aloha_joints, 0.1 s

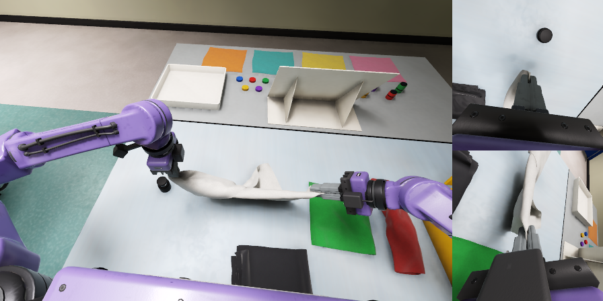R joints 114 104 49 136 -55 -50 -102, 380 -219 167, 29 72 -63, 65 34 68, 6. L joints 82 62 100 131 -55 -113 21, 384 181 192, 3 -2 -100, 100 8 3, 3. Torso joints 718. Base. Head 6 54. Camera 123 7 684, 58 6 -81, 10 -100 0
[1.429, 1.077, 1.740, 2.292, -0.963, -1.976, 0.369, 0.03, 1.985, 1.822, 0.855, 2.366, -0.956, -0.880, -1.779, 0.06, 0.718, 0.000, 0.000, 0.000, 0.100, 0.950]

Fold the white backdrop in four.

[1.429, 1.077, 1.740, 2.292, -0.963, -1.977, 0.370, 0.07, 1.985, 1.823, 0.855, 2.365, -0.954, -0.880, -1.781, 0.00, 0.718, 0.000, 0.000, 0.000, 0.100, 0.951]
